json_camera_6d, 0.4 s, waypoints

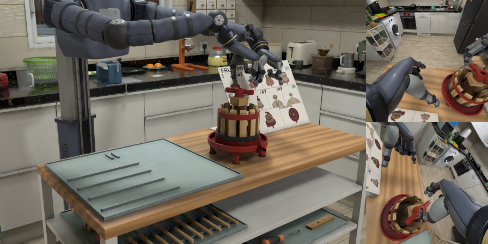R 210 -137 1384, 0 96 26, 100 0 0, 52, tips 15 13 124, 24 80 125, 6 80 126, -10 42 64, -22 40 58. L 308 -151 1519, -29 92 -25, -86 -14 49, 70, tips 15 12 123, 15 -103 125, 6 -44 74, -10 -40 66, -21 -39 59. Base. Camera 499, 0 -96 -27
{"right": {"position": [0.210, -0.137, 1.384], "rotation": [0.004, -0.264, 0.965, 1.000, 0.003, -0.004], "gripper": 0.052, "thumb": [0.015, 0.013, 0.124], "index": [0.024, 0.080, 0.125], "middle": [0.006, 0.080, 0.126], "ring": [-0.010, 0.042, 0.064], "little": [-0.022, 0.040, 0.058]}, "left": {"position": [0.308, -0.151, 1.519], "rotation": [-0.417, -0.362, -0.834, -0.861, -0.137, 0.490], "gripper": 0.070, "thumb": [0.015, 0.012, 0.123], "index": [0.015, -0.103, 0.125], "middle": [0.006, -0.044, 0.074], "ring": [-0.010, -0.040, 0.066], "little": [-0.021, -0.039, 0.059]}, "base": [0.000, 0.000, 0.000]}

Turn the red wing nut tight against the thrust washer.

{"right": {"position": [0.192, -0.133, 1.385], "rotation": [-0.249, -0.258, 0.934, 0.969, -0.067, 0.239], "gripper": 0.051, "thumb": [0.015, 0.014, 0.125], "index": [0.025, 0.080, 0.125], "middle": [0.005, 0.081, 0.125], "ring": [-0.010, 0.040, 0.066], "little": [-0.021, 0.039, 0.060]}, "left": {"position": [0.308, -0.151, 1.519], "rotation": [-0.417, -0.361, -0.834, -0.861, -0.137, 0.490], "gripper": 0.070, "thumb": [0.015, 0.012, 0.123], "index": [0.015, -0.105, 0.124], "middle": [0.006, -0.044, 0.073], "ring": [-0.010, -0.040, 0.066], "little": [-0.022, -0.039, 0.058]}, "base": [0.000, 0.000, 0.000]}
